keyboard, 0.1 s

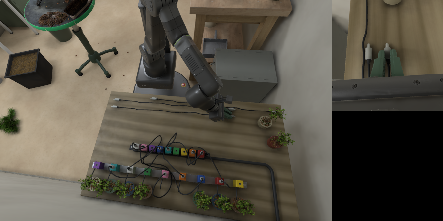R 241 725 294, 70 70 -9, -13 0 -99, 9. Base. Camera 740, -6 91 41, 100 7 0

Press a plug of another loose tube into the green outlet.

> r9 x9
